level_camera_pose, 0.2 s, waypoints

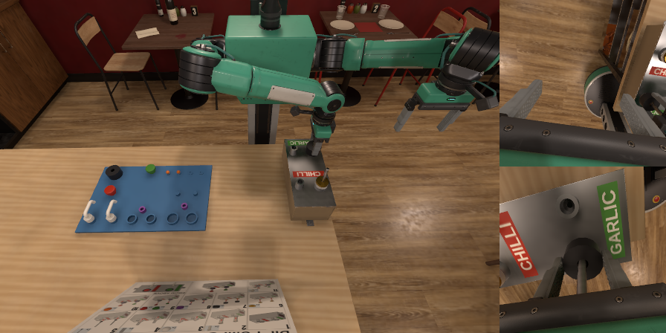R 229 620 579, 0 100 0, 4 0 100, 53. L 467 441 484, 0 100 0, -100 0 0, 110. Base. Camera 758, -1 79 62, 100 1 0
R557655395500600500504500600053 L617610371500600500400500500110 B500500500

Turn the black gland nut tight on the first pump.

R557655395500600500551500586043
